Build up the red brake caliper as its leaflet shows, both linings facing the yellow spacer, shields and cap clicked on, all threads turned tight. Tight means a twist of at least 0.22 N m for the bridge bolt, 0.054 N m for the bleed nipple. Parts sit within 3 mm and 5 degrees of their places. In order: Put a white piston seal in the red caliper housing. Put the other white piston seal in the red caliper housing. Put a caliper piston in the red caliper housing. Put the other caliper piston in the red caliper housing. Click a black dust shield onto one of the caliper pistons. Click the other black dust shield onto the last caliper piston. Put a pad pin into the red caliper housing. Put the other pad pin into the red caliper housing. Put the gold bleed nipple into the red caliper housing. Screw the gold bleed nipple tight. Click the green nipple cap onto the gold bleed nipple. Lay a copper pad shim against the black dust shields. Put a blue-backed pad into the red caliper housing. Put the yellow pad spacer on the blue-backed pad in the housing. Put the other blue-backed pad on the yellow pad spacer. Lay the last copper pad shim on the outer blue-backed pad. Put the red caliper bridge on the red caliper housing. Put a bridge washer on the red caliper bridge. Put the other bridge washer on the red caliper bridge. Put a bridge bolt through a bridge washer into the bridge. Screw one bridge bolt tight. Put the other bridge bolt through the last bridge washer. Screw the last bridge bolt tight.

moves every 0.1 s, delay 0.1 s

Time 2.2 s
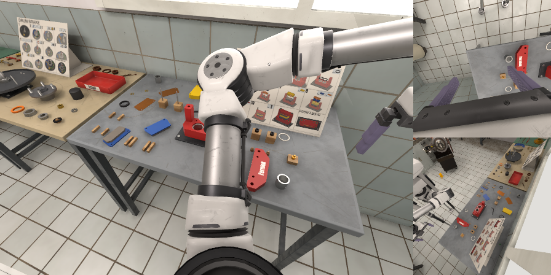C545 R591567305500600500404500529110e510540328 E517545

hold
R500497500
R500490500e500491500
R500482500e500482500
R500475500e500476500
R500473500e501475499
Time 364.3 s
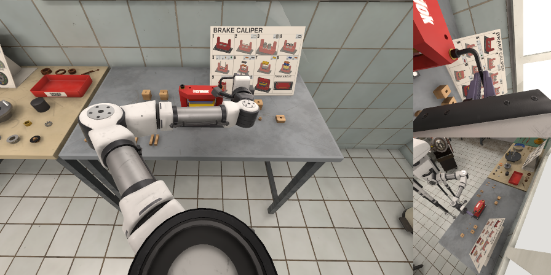C552 R529599402501513599500401513008e444577319 E497552

R500503495504506498500
R500503495503506498500
R500503495502505498500
R500503495502505499500
R500503495503506499500
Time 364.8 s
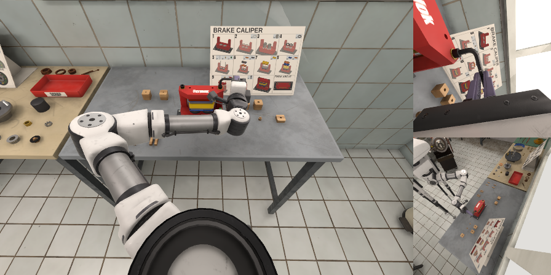C552 R529600400512505599500400505008e439579314 E497552

R499502494504506498500
R499502494504505498500
R500502496504499499500e501508500
R500502500504493499500e510510509
R500502503502490499500
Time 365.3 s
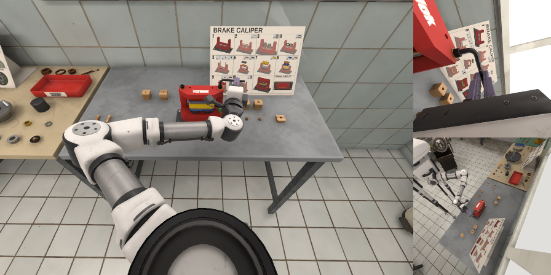C552 R529600398518497598499400497008e435582311 E497552

R500502503500491499500
R500501502500494499500
R500501501500498499500
R500501498500504499500
R500501496499509499500
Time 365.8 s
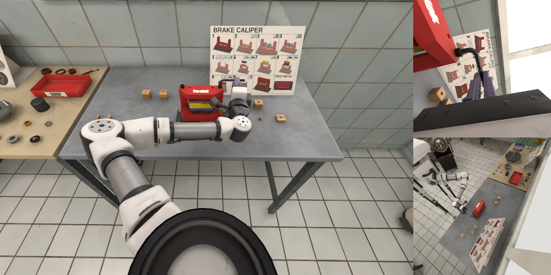C552 R529600399507494600499400495008e441586315 E497552

R499500494499512500500
R499500494500511500500
R499501495500507500500
hold
hold
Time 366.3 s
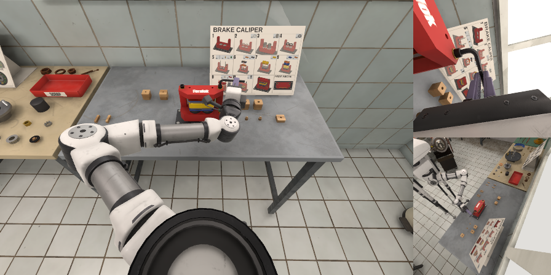C552 R529600397522495597498400495008e434583309 E497552

R500500498500497499500e505498505
R500499500500493499500e510501510
R500498502500491500500
R500498503500492500500
R500497502500495500500
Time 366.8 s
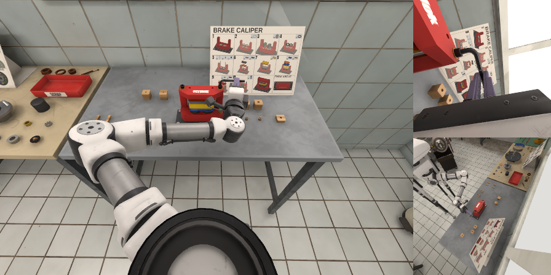C552 R529600398514495599498400495008e437583312 E497552

R500495501500497500500
R500493500500499500500
R500492499
R500495499500501500500
hold
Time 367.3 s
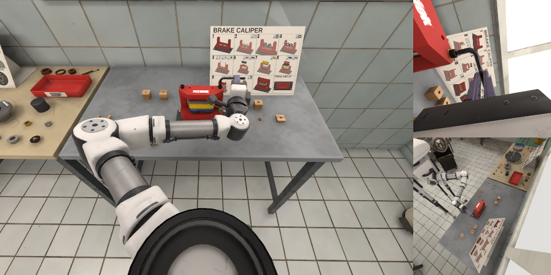C552 R529597398510495599498400495008e438583314 E497552

hold
R500490500
R498481503500499501500
R487479513497494503500
R475484524494488506500e505475506
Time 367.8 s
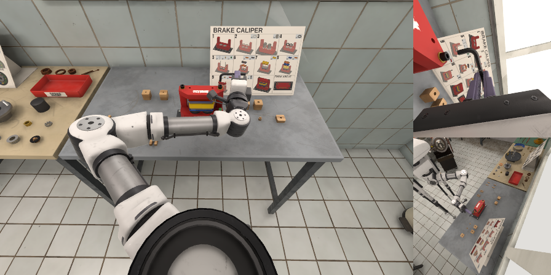C552 R528592399510495599499400495008e438581314 E497552

R466485532492484508500
R461484534490482510500
R455483534486481510500e510466506
R451483532483480510500e512464506
R447485528477479509500e513465505
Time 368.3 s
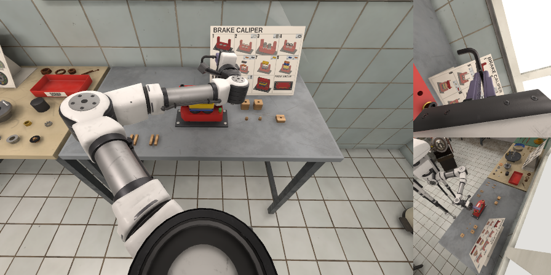C552 R509584415480513597513402516008e441567316 E497552

R444488524472478508500e517469507
R446495515466480505500e518474507
R453503506461484501500e520480509
R466512496458491495500
R479519488459496490500
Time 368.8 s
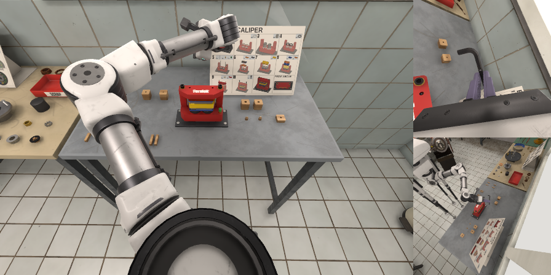C552 R485581424451552570510423563008e449552320 E497552

R493524482461502486500
R503525480464507483500
R512523480468511480500
R516521480473512479500
R519516481478513478500e506513506
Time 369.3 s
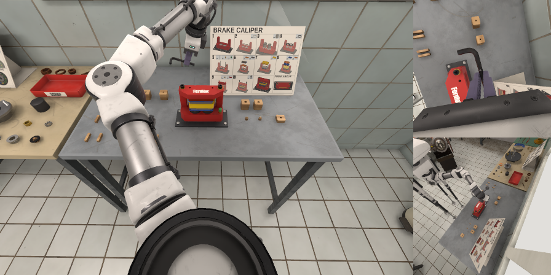C552 R483593415476595519505482598008e456556325 E497552

R518512483483513480500
R512506489490509487500
hold
hold
hold
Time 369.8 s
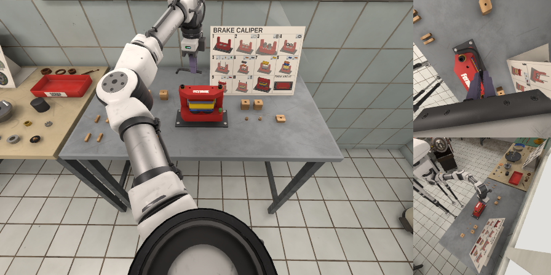C552 R489597409500600500518500598008e458561327 E497552

B501500500
B509503500
B524507500
B540511500
B549513500
R500503502499500500500 B550513500
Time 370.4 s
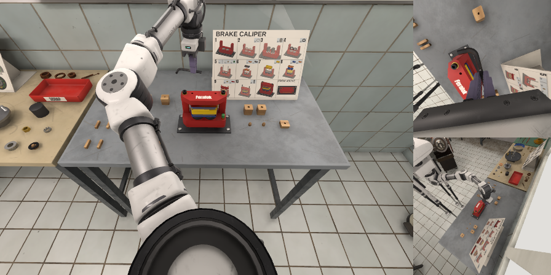C552 R488597409500600501518499598008e459561325 E497552

B541510499
B525506499
hold
hold
hold
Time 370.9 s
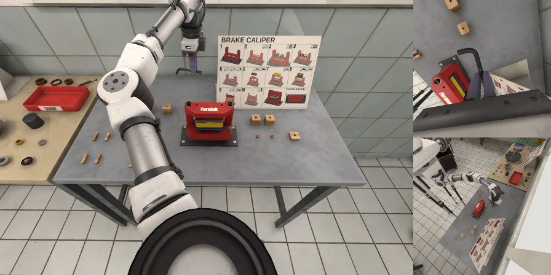C552 R489598409500600500518500598008e459561327 E497552

hold
hold
hold
hold
hold
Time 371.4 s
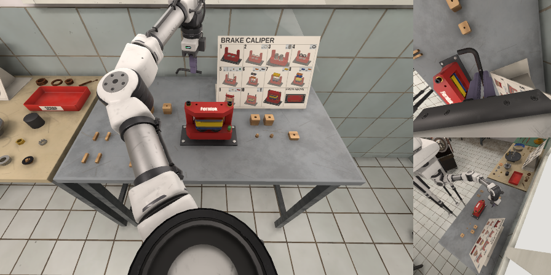C552 R489597409500600500518500598008e458561327 E497552

hold
R499515500500492500500
R499530499500482500500
R499547499500470500500
R499556500500464500500e492530498
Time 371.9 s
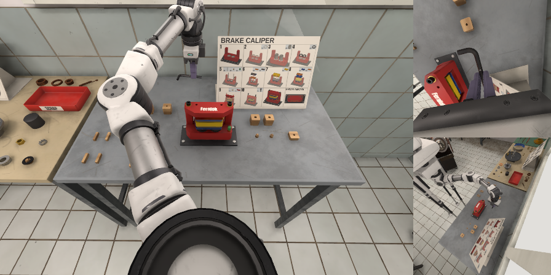C552 R488605409500600500502500600008e457565327 E497552

R500562500500471500500e493530496
R500562500500483500500e495530496
R500562499500493500500e497531496
R500559499e501530499
R500545500
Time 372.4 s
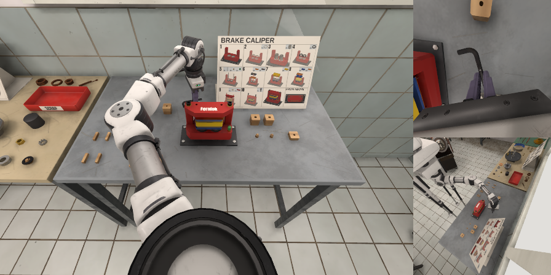C552 R488636409500600499466501594008e454580326 E497552

R501530500
R500514500
hold
hold
R500501500
hold
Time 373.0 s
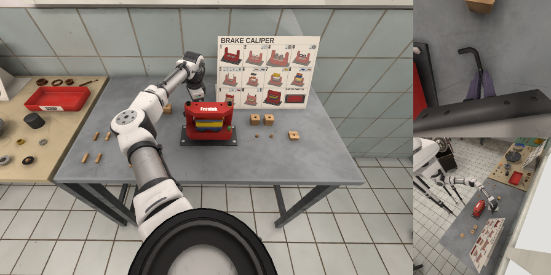C552 R488646409500600500466500594008e455587326 E497552

hold
hold
R500500500
hold
hold
hold
R500500500500500500516
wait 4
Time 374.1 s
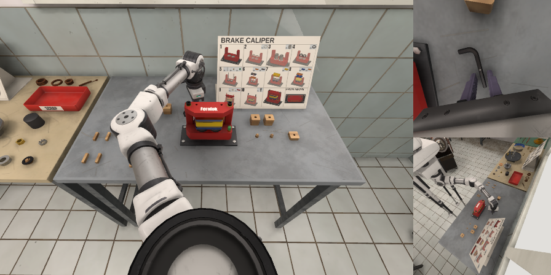C552 R488646409500600500466500594023e455587325 E497552

hold
R500499500
R500494500
R500485499
R500470499
R500455499500500500540
R500443495500500500540e495470500
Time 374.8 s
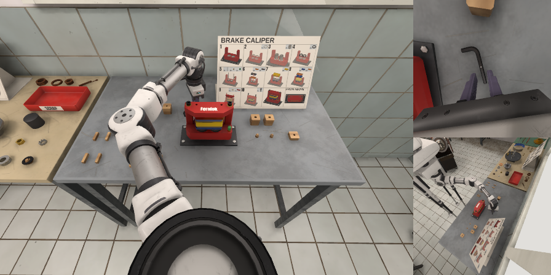C552 R488640409500600500466500594024e454585325 E497552

R501440490500500500540
R501447483500500500540
R501461480500500500532
R501480486
R500494495
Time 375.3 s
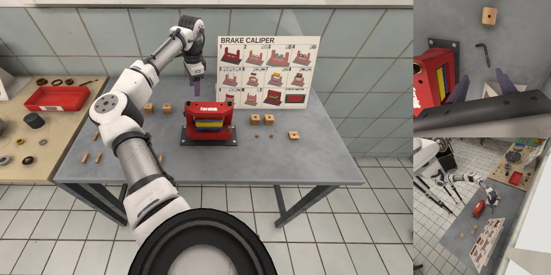C552 R489614403500600500467500594067e449572323 E497552

hold
hold
R500500500
hold
hold
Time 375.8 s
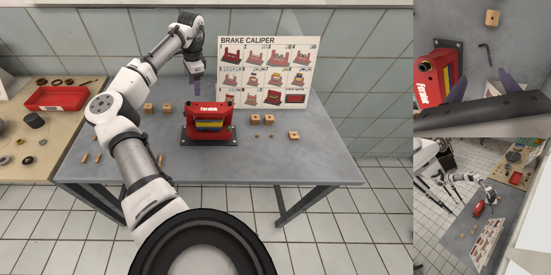C552 R489612401500600500466500594070e449572323 E497552

hold
hold
hold
hold
hold
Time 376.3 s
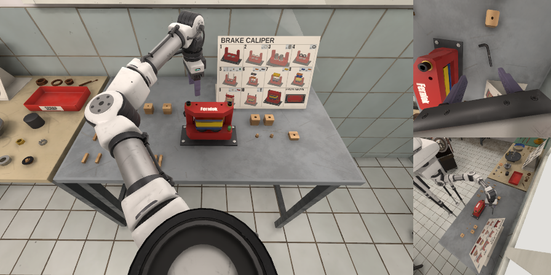C552 R489612401500600500466500594070e449572323 E497552

done
